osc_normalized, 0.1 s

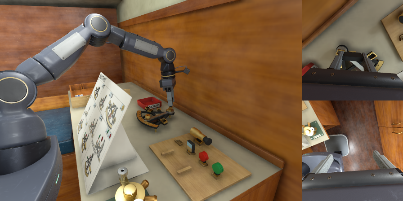R 300 -352 395, 0 0 -100, 0 -100 0, 110. L 603 429 110, 10 -5 -99, -44 -90 0, 49. Base. Camera 365 -324 406, 17 92 -34, 98 -19 -3

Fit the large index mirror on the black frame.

[0.000, 0.000, 0.000, 0.000, 0.000, 0.000, -1.00, 0.008, 0.065, -0.022, 0.004, 0.003, -0.059, 0.28, 0.000, 0.000, 0.000]
